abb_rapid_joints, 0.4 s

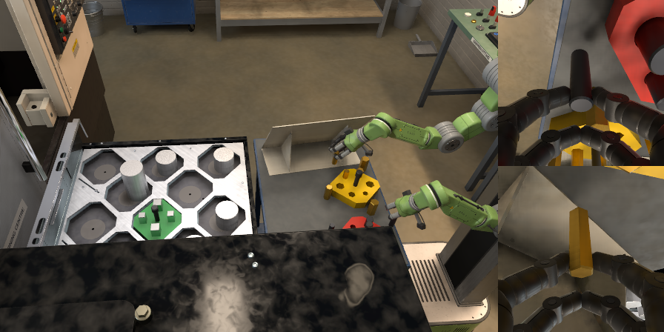R joints -5 -9 49 75 127 103 91, 609 -238 127, 50 -31 -80, 53 85 0, 13, tips 19 -14 146, 18 15 146, -18 5 143, -18 -5 143. L joints -5 -17 40 97 78 -139 -95, 443 61 99, 12 -42 -90, 96 27 0, 14, tips 19 14 146, 18 -15 146, -18 -5 143, -18 6 142. Torso joints 769. Base. Camera 1060 920 1302, -6 -68 -73, -100 6 2
T_ROB_R: MoveAbsJ [-5.5,-8.7,49.0,74.9,126.7,102.7,91.5], vmax, fine, tool0;
T_ROB_R: g_MoveTo 13.0;
T_ROB_R: Set_thumb [18.9,-14.2,146.5];
T_ROB_R: Set_index [18.4,14.8,146.4];
T_ROB_R: Set_middle [-18.4,5.4,143.4];
T_ROB_R: Set_ring [-18.4,-5.2,143.3];
T_ROB_L: MoveAbsJ [-5.3,-17.3,40.2,97.3,78.3,-138.6,-95.3], vmax, fine, tool0;
T_ROB_L: g_MoveTo 13.8;
T_ROB_L: Set_thumb [18.7,14.4,145.8];
T_ROB_L: Set_index [18.4,-15.4,146.0];
T_ROB_L: Set_middle [-18.4,-5.4,142.5];
T_ROB_L: Set_ring [-18.4,5.6,142.5];
Set_torso [768.6];
Set_base [0.0,0.0,0.0];

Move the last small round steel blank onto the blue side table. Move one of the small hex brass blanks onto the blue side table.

T_ROB_R: MoveAbsJ [-5.7,-8.7,42.6,74.3,130.3,93.7,98.1], vmax, fine, tool0;
T_ROB_R: g_MoveTo 0.4;
T_ROB_R: Set_thumb [18.7,3.2,138.3];
T_ROB_R: Set_index [18.4,-10.1,134.5];
T_ROB_R: Set_middle [-18.4,-9.8,135.2];
T_ROB_R: Set_ring [-18.4,10.0,135.0];
T_ROB_L: MoveAbsJ [-5.2,-16.6,35.5,97.9,73.6,-132.6,-101.0], vmax, fine, tool0;
T_ROB_L: g_MoveTo 0.0;
T_ROB_L: Set_thumb [18.7,-1.7,138.8];
T_ROB_L: Set_index [18.4,7.8,135.8];
T_ROB_L: Set_middle [-18.4,7.1,136.2];
T_ROB_L: Set_ring [-18.4,-6.9,136.2];
Set_base [0.0,0.2,0.0];
